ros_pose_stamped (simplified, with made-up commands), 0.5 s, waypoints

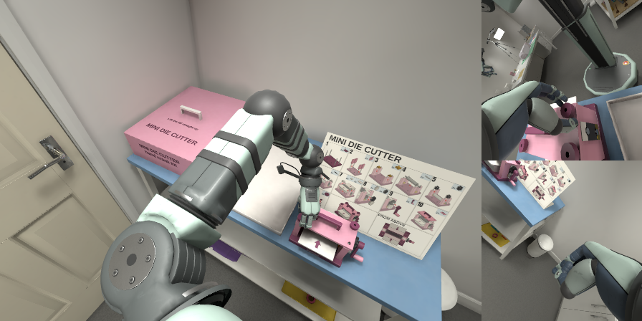R 393 -412 243, -1 0 -100, 94 35 -1, 0, tips 18 37 68, 15 38 104, 5 37 62, -9 34 56. L 470 247 124, 1 0 -100, 58 82 1, 34, tips 13 -16 104, 20 -63 106, 5 -63 105, -9 -34 55. Base. Head 54 46. Camera 103 65 756, 40 57 -72, 81 -58 0
right_pose: {position: {x: 0.3929, y: -0.4123, z: 0.2429}, orientation: {x: -0.569, y: -0.822, z: 0.002, w: 0.002}}
right_gripper: {position: 0.0000}
right_thumb: {thumb_x: 0.0180, thumb_y: 0.0365, thumb_z: 0.0677}
right_index: {index_x: 0.0148, index_y: 0.0378, index_z: 0.1038}
right_middle: {middle_x: 0.0051, middle_y: 0.0368, middle_z: 0.0624}
right_ring: {ring_x: -0.0088, ring_y: 0.0339, ring_z: 0.0556}
left_pose: {position: {x: 0.4699, y: 0.2469, z: 0.1241}, orientation: {x: 0.304, y: 0.953, z: 0.002, w: 0.005}}
left_gripper: {position: 0.0342}
left_thumb: {thumb_x: 0.0127, thumb_y: -0.0159, thumb_z: 0.1043}
left_index: {index_x: 0.0196, index_y: -0.0629, index_z: 0.1056}
left_middle: {middle_x: 0.0054, middle_y: -0.0626, middle_z: 0.1049}
left_ring: {ring_x: -0.0086, ring_y: -0.0337, ring_z: 0.0547}
base: {forward: 0.0000, left: 0.0000, turn_left: 0.000}
head: {pan: 0.948, tilt: 0.799}

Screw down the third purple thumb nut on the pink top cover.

right_pose: {position: {x: 0.3927, y: -0.4119, z: 0.2432}, orientation: {x: -0.569, y: -0.822, z: 0.003, w: 0.002}}
right_thumb: {thumb_x: 0.0186, thumb_y: 0.0367, thumb_z: 0.0672}
right_index: {index_x: 0.0142, index_y: 0.0391, index_z: 0.1041}
right_middle: {middle_x: 0.0051, middle_y: 0.0368, middle_z: 0.0622}
right_ring: {ring_x: -0.0088, ring_y: 0.0339, ring_z: 0.0555}
left_pose: {position: {x: 0.4687, y: 0.2469, z: 0.1234}, orientation: {x: -0.225, y: 0.974, z: 0.001, w: 0.004}}
left_gripper: {position: 0.0343}
left_thumb: {thumb_x: 0.0120, thumb_y: -0.0152, thumb_z: 0.1043}
left_middle: {middle_x: 0.0054, middle_y: -0.0625, middle_z: 0.1049}
left_ring: {ring_x: -0.0086, ring_y: -0.0336, ring_z: 0.0552}
base: {forward: -0.0003, left: 0.0005, turn_left: 0.000}
head: {pan: 0.947, tilt: 0.799}
